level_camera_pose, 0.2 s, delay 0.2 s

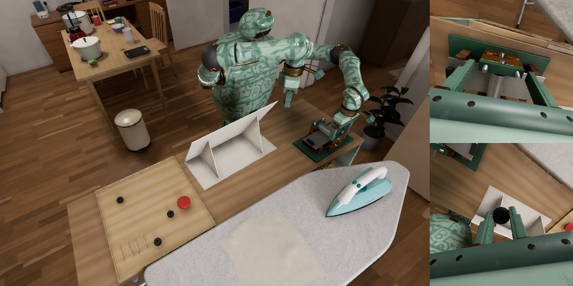R 239 559 743, -1 100 0, -26 0 -97, 27. L 511 782 782, -1 100 0, -85 0 -52, 90. Base. Camera 889, -5 72 69, 100 6 0
R560640436499600500474500403027 L628696445499600500415500448090 B500500500

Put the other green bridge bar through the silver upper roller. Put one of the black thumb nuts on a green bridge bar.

R563642438499600500479500402000 L630675449499600500415500448050
